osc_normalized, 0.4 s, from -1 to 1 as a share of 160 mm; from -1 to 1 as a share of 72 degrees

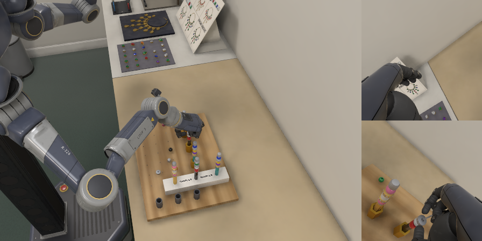R 573 -138 117, 3 3 -100, 99 10 4, 12, tips 18 28 107, 17 65 108, 6 44 66, -10 41 58, -22 41 53. L 505 338 417, 0 0 -100, -100 0 0, 96, tips 15 12 123, 21 -106 124, 4 -106 125, -13 -107 122, -28 -104 102. Base. Camera 390 -814 974, 15 65 -74, 97 -23 -1

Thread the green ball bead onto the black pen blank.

[0.000, 0.003, 0.105, 0.000, 0.000, 0.000, 0.74, 0.000, 0.000, 0.000, 0.000, 0.000, 0.000, 0.000, -0.001, 0.028, 0.000, 0.003, 0.022, -0.001, -0.002, 0.017, 0.000, 0.000, 0.000, 0.000, 0.000, 0.000, -1.00, 0.000, 0.000, 0.000, 0.000, 0.000, 0.000, 0.000, 0.000, 0.000, 0.000, 0.000, 0.000, 0.000, 0.000, 0.000, 0.000, 0.000, 0.000]
